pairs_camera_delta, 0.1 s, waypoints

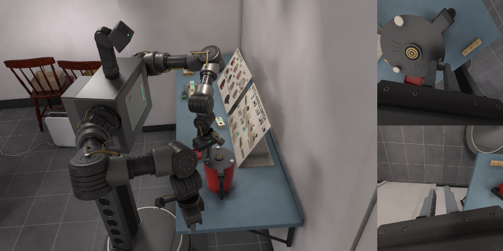R 7 323 1024, 7 79 61, -31 -56 77, 19. L 82 141 1445, 8 79 61, -82 40 -41, 16. Base. Camera 1219, -7 -79 -61

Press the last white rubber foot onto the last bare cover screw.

R: position x=+0 y=+0 z=+0 rotation rx=-0.2 ry=+0.0 rz=+0.1 | L: position x=+0 y=+5 z=+4 rotation rx=+0.0 ry=-0.3 rz=+0.1 grip=-7 | base forward=+0 left=+0 turn_left=+0.0
